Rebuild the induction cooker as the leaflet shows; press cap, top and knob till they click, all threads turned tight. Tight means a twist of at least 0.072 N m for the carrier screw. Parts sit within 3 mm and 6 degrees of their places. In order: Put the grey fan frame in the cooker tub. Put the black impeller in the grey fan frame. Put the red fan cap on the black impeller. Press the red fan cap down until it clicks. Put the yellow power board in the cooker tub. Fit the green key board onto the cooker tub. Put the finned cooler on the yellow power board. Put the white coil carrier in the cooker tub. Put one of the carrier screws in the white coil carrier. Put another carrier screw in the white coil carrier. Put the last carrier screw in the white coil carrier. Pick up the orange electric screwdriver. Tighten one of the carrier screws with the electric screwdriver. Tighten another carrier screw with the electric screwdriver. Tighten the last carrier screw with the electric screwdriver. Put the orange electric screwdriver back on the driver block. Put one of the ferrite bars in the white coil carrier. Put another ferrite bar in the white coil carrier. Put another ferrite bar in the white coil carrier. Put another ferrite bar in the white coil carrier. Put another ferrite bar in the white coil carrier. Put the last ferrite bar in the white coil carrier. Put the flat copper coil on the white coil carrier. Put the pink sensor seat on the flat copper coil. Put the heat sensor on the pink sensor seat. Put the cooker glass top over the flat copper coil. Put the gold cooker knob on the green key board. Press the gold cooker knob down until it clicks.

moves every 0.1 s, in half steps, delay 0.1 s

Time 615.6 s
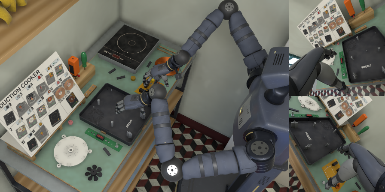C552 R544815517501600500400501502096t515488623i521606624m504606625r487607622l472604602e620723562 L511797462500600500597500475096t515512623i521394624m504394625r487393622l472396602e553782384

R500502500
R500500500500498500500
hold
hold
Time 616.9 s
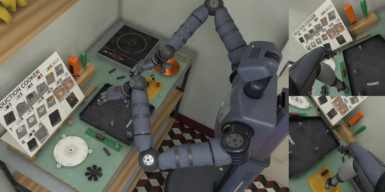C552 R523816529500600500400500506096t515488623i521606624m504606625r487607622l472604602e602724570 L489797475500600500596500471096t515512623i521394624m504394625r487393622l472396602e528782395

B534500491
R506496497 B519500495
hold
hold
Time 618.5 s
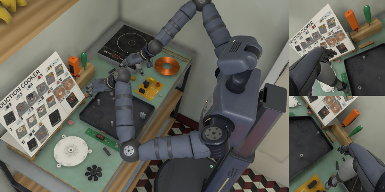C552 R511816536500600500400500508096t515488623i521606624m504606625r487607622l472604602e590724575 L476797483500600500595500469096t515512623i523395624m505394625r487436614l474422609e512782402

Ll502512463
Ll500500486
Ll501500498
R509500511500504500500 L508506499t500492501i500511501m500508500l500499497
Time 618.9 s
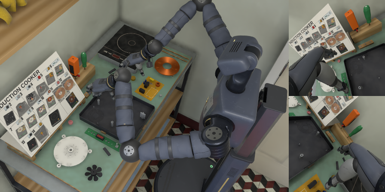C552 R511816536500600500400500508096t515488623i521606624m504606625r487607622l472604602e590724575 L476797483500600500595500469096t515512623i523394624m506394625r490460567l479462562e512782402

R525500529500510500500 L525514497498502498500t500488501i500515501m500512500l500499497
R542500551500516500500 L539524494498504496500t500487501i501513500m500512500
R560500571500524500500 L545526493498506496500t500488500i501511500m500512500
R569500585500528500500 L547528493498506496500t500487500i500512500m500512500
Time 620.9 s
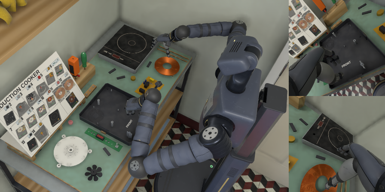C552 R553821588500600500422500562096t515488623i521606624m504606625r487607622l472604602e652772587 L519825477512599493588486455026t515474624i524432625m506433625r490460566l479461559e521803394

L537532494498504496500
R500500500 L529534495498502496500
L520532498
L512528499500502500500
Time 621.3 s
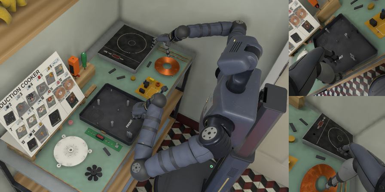C552 R553821588500600500422500562096t515488623i521606624m504606625r487607622l472604602e652772587 L527831475514599492587484453026t515474624i524432625m506433625r490460566l479461559e524806393

L506526499500502500500
L502524498
L500514498
hold
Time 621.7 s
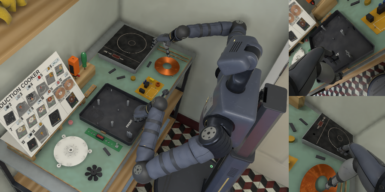C552 R552821588500600500422500562096t515488623i521606624m504606625r487607622l472604602e652772587 L529838475515599492586483452026t515474624i524432625m506433625r490460566l479461559e526809391

L500500500
hold
L500504500
L498518500
L498532500
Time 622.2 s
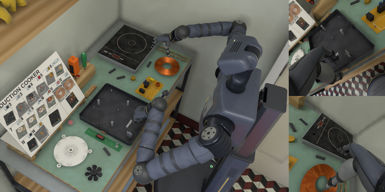C552 R552821588500600500422500562096t515488623i521606624m504606625r487607622l472604602e652772587 L529839475515599492586483452026t515474624i524432625m506433625r490460566l479461559e526809391

L498540500
L500536500
L500522500
hold
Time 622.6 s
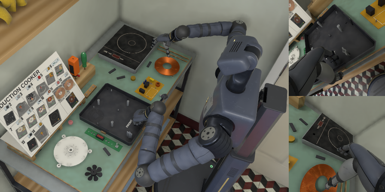C552 R552821588500600500422500562096t515488623i521606624m504606625r487607622l472604602e652772587 L529847475515598491586483452026t515474624i524432625m506433625r490460566l479461559e529811389

L500500500
Lt500495500i500504500m500504500
Li500505500m500505500
Lt500495500i500505500m500505500
Lt500495500i500505500m501505500
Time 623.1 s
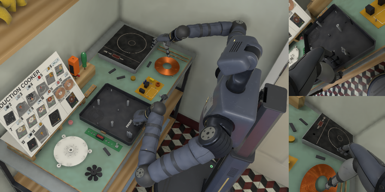C552 R552821588500600500422500562096t515488623i521606624m504606625r487607622l472604602e652772587 L529847475515599492586483452019t515470625i524436625m506436625r490460566l479461559e529812389

Lt500495500i500505500m501505500
Lt500495500i500505500m500505500
Lt500495500i500505500m500506500
Lt500495500i500505500m500506500
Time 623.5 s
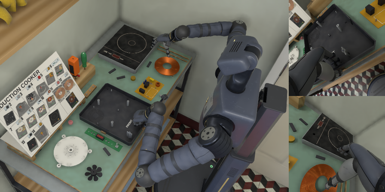C552 R552821588500600500422500562096t515488623i521606624m504606625r487607622l472604602e652772587 L529847475515599492586483452007t515464625i524442625m507442626r490460566l479461559e529812389

Lt500500499m500501500
Lt501486495i498506497m499507496l500500499
Lt503474488i497511494m499512492r500500497l501500497
Lt504465482i496516492m498517490
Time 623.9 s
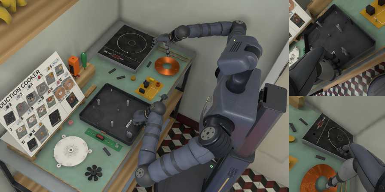C552 R552821588500600500422500562096t515488623i521606624m504606625r487607622l472604602e652772587 L529847475515599492586483452004t515464625i524445626m507444626r490460566l479461559e529812389

Lm498516491r500500497l501499497
Lt504467483r500500497l501500498
Lr500500497l500500498
Lr500500497l500500498
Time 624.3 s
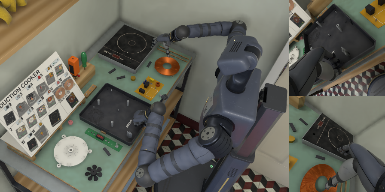C552 R552821588500600500422500562096t515488623i521606624m504606625r487607622l472604602e652772587 L529847475515599492586483452001t515461624i523445625m508445625r490460562l479460556e529812389

hold
Lr500499497l500499498
hold
L500494500
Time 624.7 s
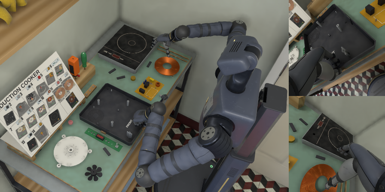C552 R552821588500600500422500562096t515488623i521606624m504606625r487607622l472604602e652772587 L529847475515599492586483452001t515461624i522445625m508445625r491460559l479460553e529812389

L500484500r499499499l500499499
L500476500
L500474500
L500480500i498515493m497517490r500498499l500499499e489488505
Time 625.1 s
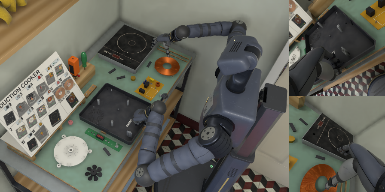C552 R552821588500600500422500562096t515488623i521606624m504606625r487607622l472604602e652772587 L529844475514599492586483452001t515461624i522445625m508445625r490459557l478459552e528811389

hold
hold
Li496514494m500516491
hold
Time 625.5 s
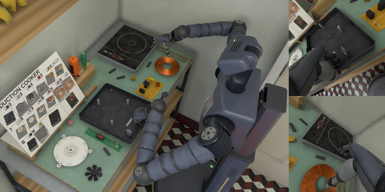C552 R552821588500600500422500562096t515488623i521606624m504606625r487607622l472604602e652772587 L529842475515599492586483452001t515461624i524445625m504445625r490457556l478458551e527810390

L511498493
L526498485i498516493
L539498478
L545498473
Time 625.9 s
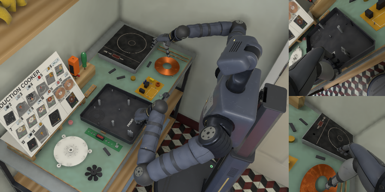C552 R552821588500600500422500562096t515488623i521606624m504606625r487607622l472604602e652772587 L530842474515599492586483452001t515461624i522445625m507445625r490457556l478458551e528810389

L547500473498500498500
L547500473
L547500473
L548500471
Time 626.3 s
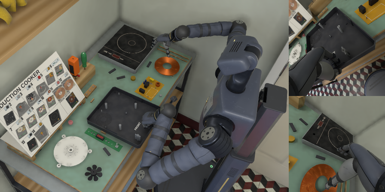C552 R552821588500600500422500562096t515488623i521606624m504606625r487607622l472604602e652772587 L539842469515598491586483452001t515461624i524445625m507445625r490457556l478458551e531813387

L545500473e509508491
L543500475e509508493
L532506482e509508493
L517514492
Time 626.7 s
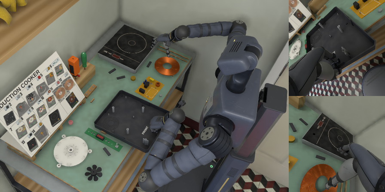C552 R552821588500600500422500562096t515488623i521606624m504606625r487607622l472604602e652772587 L550842463515598491586483452001t515461624i524445625m507445625r490457556l478458551e533815384

L506516499t502483493i498508497m499509495
Lt500499500i500500501m500500501
Lt500501500i500498500m500498500
Lt500502500i500497500m500497500
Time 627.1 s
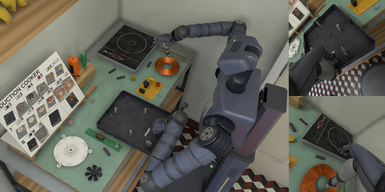C552 R553821588500600500422500562096t515488623i521606624m504606625r487607622l472604602e652772587 L553844462515598491586482452003t515462624i524445625m507445625r490457556l478458551e535816384

Lt500502499i500496499m500496499
Lt500507500i500492500m500492500r500501502l500501501
Lt500509500i500491500m500491500r500503503l501502505
Lm499493500r500502506l500501503
